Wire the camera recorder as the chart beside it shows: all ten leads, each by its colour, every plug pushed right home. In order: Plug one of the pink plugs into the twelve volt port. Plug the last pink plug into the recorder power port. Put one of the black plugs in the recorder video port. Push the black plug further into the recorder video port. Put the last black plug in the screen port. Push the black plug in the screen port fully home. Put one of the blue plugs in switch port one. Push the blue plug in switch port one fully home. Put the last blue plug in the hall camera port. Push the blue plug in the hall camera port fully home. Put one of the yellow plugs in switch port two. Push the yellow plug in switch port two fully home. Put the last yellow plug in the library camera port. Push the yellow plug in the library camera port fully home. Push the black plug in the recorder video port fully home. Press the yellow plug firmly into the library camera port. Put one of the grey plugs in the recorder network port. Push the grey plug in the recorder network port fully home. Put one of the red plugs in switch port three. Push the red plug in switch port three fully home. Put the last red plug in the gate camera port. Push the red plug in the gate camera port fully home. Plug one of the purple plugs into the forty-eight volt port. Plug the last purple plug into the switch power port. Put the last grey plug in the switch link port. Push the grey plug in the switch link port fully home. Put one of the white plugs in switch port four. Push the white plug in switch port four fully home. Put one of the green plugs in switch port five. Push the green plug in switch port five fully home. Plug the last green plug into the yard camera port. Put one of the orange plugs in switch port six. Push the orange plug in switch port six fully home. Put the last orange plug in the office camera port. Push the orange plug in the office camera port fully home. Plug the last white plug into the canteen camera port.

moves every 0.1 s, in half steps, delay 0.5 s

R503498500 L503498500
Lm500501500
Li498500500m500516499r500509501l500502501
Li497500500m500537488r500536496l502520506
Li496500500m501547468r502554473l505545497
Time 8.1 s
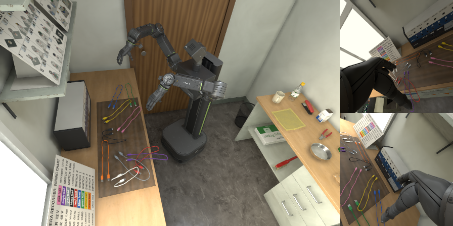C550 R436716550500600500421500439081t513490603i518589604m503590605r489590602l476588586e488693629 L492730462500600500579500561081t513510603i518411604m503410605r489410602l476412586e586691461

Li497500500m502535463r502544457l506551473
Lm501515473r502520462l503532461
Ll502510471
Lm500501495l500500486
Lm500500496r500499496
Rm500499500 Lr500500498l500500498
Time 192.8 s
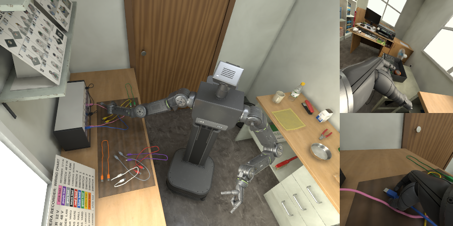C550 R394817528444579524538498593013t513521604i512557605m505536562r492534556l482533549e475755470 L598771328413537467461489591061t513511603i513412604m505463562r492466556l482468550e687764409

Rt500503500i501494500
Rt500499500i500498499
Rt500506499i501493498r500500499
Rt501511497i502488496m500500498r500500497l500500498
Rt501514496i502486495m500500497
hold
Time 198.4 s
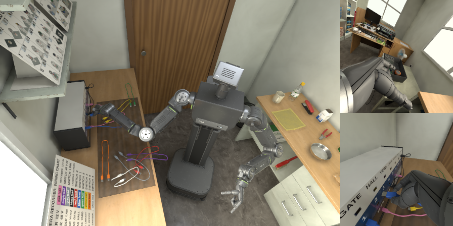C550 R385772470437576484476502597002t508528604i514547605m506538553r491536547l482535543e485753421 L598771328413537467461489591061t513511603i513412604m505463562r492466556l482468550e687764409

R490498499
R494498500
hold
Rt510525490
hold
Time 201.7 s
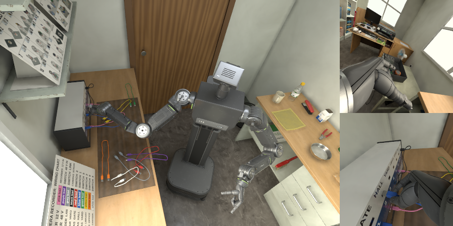C550 R379772469431569477484518597003t509527604i514547605m506538553r491536547l482535543e480748422 L598771328413537467461489591061t513511603i513412604m505463562r492466556l482468550e687764409

hold
hold
Rt506525489
hold
R501498501
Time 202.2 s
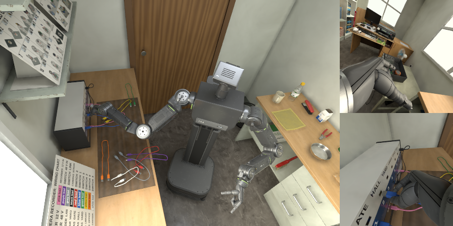C550 R381773469431569476484518597003t509527604i514547605m506538553r491536547l482535543e481748421 L598771328413537467461489591061t513511603i513412604m505463562r492466556l482468550e687764409

hold
hold
hold
hold
hold
R497496500501498493500
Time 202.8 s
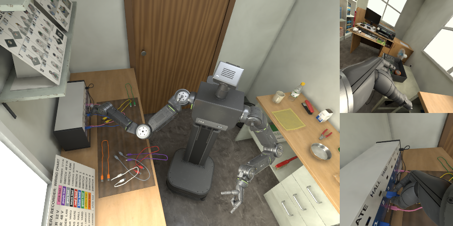C550 R381773469431569476484518597002t508528604i514547605m506538553r491536547l482535543e481748421 L598771328413537467461489591061t513511603i513412604m505463562r492466556l482468550e687764409

R494494497504498487500
R491494498504498487500
R493496499
R493498499
R493498499
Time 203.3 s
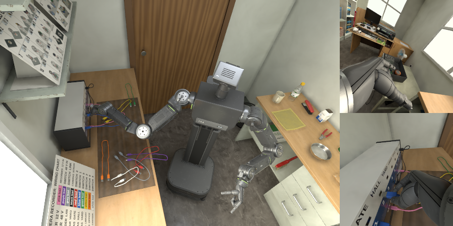C550 R381773469431569476484518597002t508528604i514547605m506538553r491536547l482535543e481748421 L598771328413537467461489591061t513511603i513412604m505463562r492466556l482468550e687764409

R494498497
R496496499
R497498497
hold
Rt510523491
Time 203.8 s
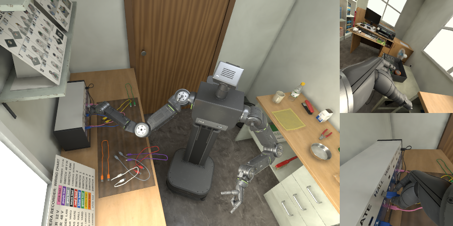C550 R379772469436574477485517597002t507528603i514548605m506538553r491536547l482535543e478746423 L598771328413537467461489591061t513511603i513412604m505463562r492466556l482468550e687764409

hold
hold
R500500500
R503502500
R509502502
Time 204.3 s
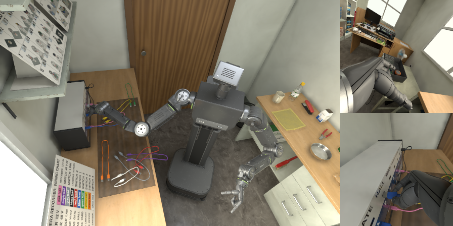C550 R379772469436574477485517597001t506529603i514548606m506538553r491536547l482535543e478746423 L599771328413537467461489591061t513511603i513412604m505463562r492466556l482468550e687764409

R514502505
R516500506
R514498505
Rt510524490
hold
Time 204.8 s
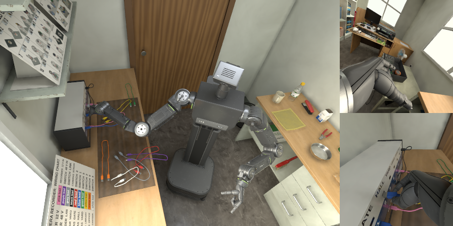C550 R379772469436574477485517597002t507529603i514548606m506538553r491536547l482535543e478746423 L599771328413537467461489591061t513511603i513412604m505463562r492466556l482468550e687764409

R501498501
hold
hold
hold
hold
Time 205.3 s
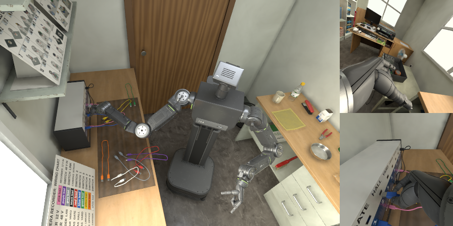C550 R381772469436573477484517597002t508528604i514547605m506538553r491536547l482535543e480747422 L598771328413537467461489591061t513511603i513412604m505463562r492466556l482468550e687764409

hold
hold
hold
R497502503501504501500
R493502502501506501500t506525490
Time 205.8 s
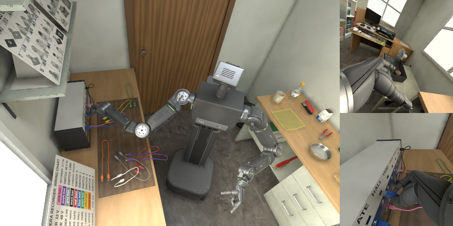C550 R381772469436573477484517597003t510528604i514548605m506538553r491536547l482535543e479746422 L598771328413537467461489591061t513511603i513412604m505463562r492466556l482468550e687764409

R490502502
R492500500501504501500
R492500500
R493498499
R493498499
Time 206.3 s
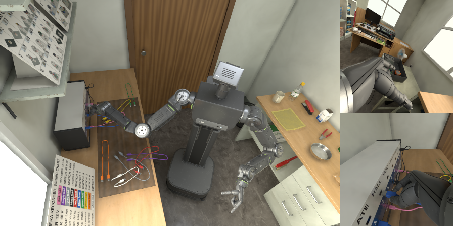C550 R381772469436573478485517598003t511527604i514548605m506538553r491536547l482535543e479747422 L598771328413537467461489591061t513511603i513412604m505463562r492466556l482468550e687764409

R491500498
hold
hold
hold
hold
